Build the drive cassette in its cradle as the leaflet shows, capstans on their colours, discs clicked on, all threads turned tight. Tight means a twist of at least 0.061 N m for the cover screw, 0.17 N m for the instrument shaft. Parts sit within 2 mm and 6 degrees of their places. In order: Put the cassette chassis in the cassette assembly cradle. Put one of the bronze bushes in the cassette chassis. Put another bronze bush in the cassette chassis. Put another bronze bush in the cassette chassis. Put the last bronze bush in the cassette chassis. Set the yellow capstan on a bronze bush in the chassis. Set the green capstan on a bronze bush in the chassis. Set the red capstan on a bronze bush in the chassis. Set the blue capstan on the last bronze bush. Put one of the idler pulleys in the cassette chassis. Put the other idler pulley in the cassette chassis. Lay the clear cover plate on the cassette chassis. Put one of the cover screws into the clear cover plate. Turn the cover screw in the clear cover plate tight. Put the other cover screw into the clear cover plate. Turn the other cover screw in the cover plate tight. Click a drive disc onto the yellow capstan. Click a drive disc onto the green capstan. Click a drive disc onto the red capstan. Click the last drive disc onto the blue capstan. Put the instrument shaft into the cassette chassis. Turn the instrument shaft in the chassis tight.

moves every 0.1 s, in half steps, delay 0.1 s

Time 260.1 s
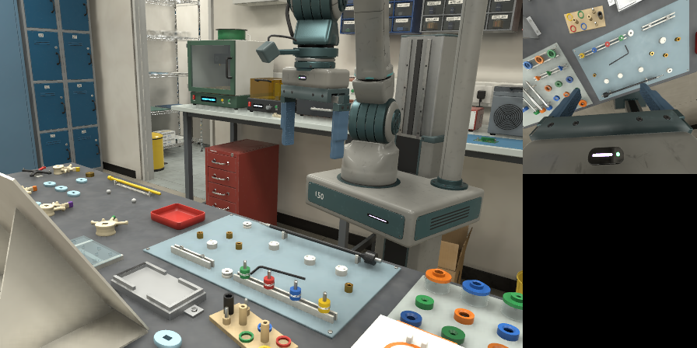C515 R522537419500600500442500582110e557447494

hold
R500494500
R500482500e500482500
R500466500e500464500
R500454500e500456500
R500450500e501458502
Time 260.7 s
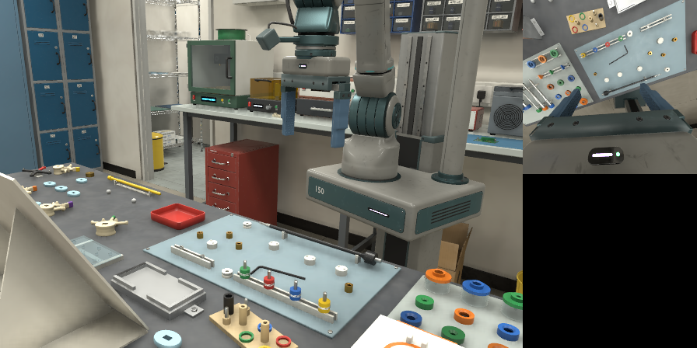C515 R522532419500600500443500582110e557444494

R500454500e501458502
R500458500e500458500
R500460500e500458500
R500468500e499460498
R501482502e498472497
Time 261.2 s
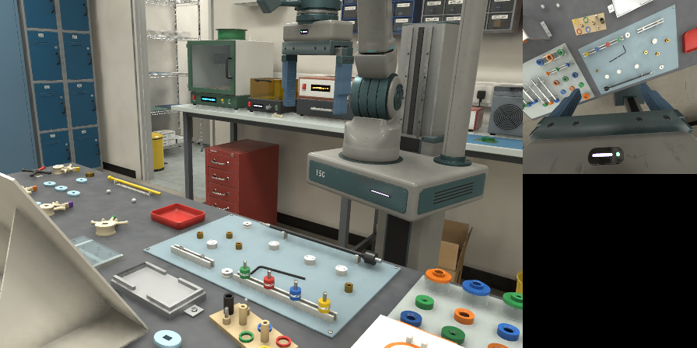C515 R522520419500600500442500582110e557432494

hold
R500500500
hold
hold
R494510494500506500474
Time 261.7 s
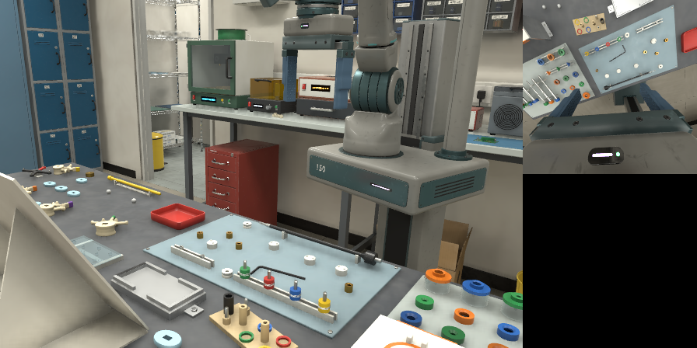C515 R522518419500600500443500582110e557429494

R489524485500516500500
R483540473500524500500
R481550467500530500500
R478554464500534500500
R475556464498536501500
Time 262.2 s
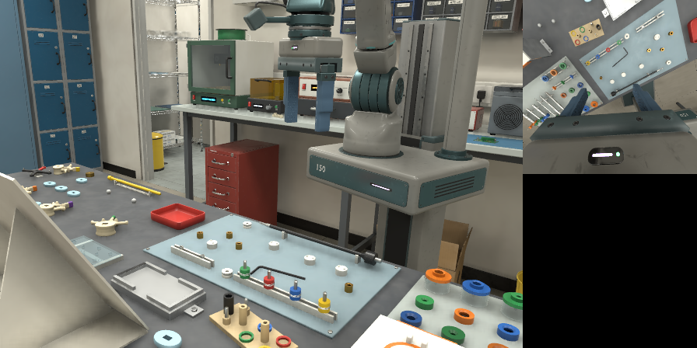C515 R518528413500600501460499592084e553432487

R476558461498536501500
R477558463498536501500
R477558463500536500500
R477556463500536500500
R477558463498536501500
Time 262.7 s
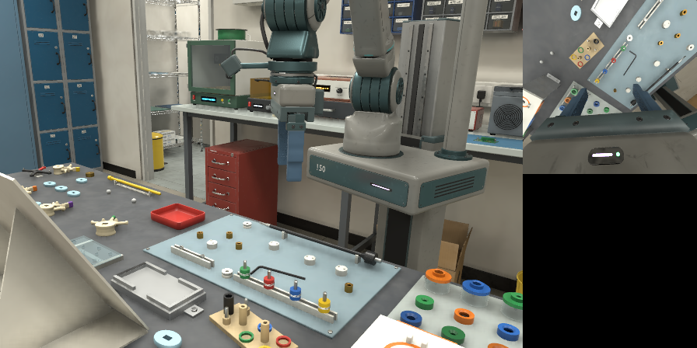C515 R512544403500600501494499600084e547441472

R477558463498536501500
R479558463498536501500
R477558463498536501500
R477556463500536500500
R477556463500536500500
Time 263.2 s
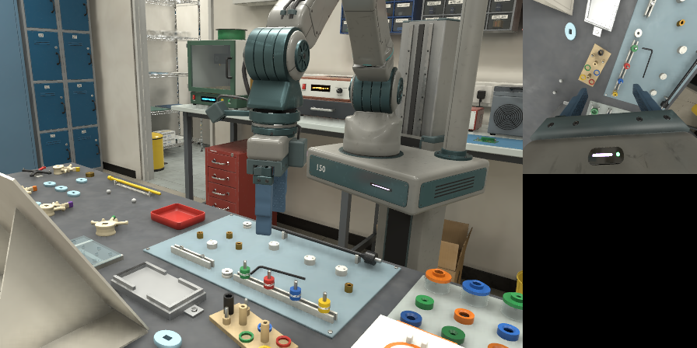C515 R505560392500600500529500596084e542453459

R477558463498536501500
R478556464498536501500
R481554470500536500500
R484550475500536500500
R491542484498534501500
